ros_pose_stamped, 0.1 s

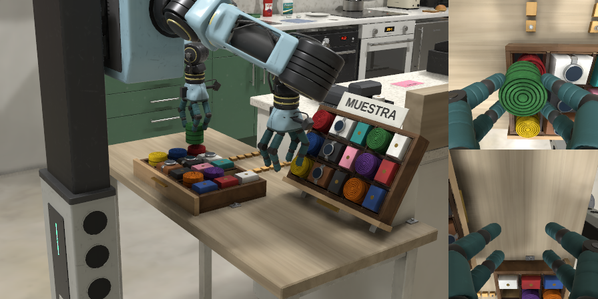R 325 -223 176, 0 1 -100, -100 0 0, 49, tips 18 -32 131, 19 33 131, -19 32 131, -19 -31 131. L 372 266 139, -1 1 -100, 1 -100 -1, 37, tips 19 26 130, 19 -27 130, -19 -27 131, -19 27 131. Base. Camera -555 -1282 662, 53 79 -32, 83 -55 1
right_pose: {position: {x: 0.3251, y: -0.2233, z: 0.1765}, orientation: {x: -0.707, y: 0.707, z: 0.003, w: 0.006}}
right_gripper: {position: 0.0486}
right_thumb: {thumb_x: 0.0183, thumb_y: -0.0323, thumb_z: 0.1314}
right_index: {index_x: 0.0186, index_y: 0.0325, index_z: 0.1314}
right_middle: {middle_x: -0.0186, middle_y: 0.0317, middle_z: 0.1307}
right_ring: {ring_x: -0.0186, ring_y: -0.0314, ring_z: 0.1306}
left_pose: {position: {x: 0.3717, y: 0.2658, z: 0.1391}, orientation: {x: -1.000, y: -0.003, z: 0.003, w: 0.004}}
left_gripper: {position: 0.0370}
left_thumb: {thumb_x: 0.0189, thumb_y: 0.0263, thumb_z: 0.1300}
left_index: {index_x: 0.0186, index_y: -0.0269, index_z: 0.1305}
left_middle: {middle_x: -0.0186, middle_y: -0.0274, middle_z: 0.1308}
left_ring: {ring_x: -0.0186, ring_y: 0.0269, ring_z: 0.1306}
base: {forward: 0.0000, left: 0.0000, turn_left: 0.000}

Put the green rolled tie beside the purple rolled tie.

right_pose: {position: {x: 0.3318, y: -0.2963, z: 0.1765}, orientation: {x: -0.707, y: 0.707, z: 0.000, w: 0.004}}
right_gripper: {position: 0.0484}
right_thumb: {thumb_x: 0.0182, thumb_y: -0.0323, thumb_z: 0.1314}
right_index: {index_x: 0.0186, index_y: 0.0324, index_z: 0.1315}
right_middle: {middle_x: -0.0186, middle_y: 0.0318, middle_z: 0.1307}
left_pose: {position: {x: 0.3725, y: 0.1879, z: 0.1397}, orientation: {x: -1.000, y: -0.002, z: 0.002, w: 0.001}}
left_gripper: {position: 0.0220}
left_thumb: {thumb_x: 0.0186, thumb_y: 0.0106, thumb_z: 0.1254}
left_index: {index_x: 0.0186, index_y: -0.0004, index_z: 0.1210}
left_middle: {middle_x: -0.0186, middle_y: -0.0009, middle_z: 0.1213}
left_ring: {ring_x: -0.0186, ring_y: 0.0013, ring_z: 0.1216}
base: {forward: 0.0001, left: -0.0001, turn_left: 0.000}
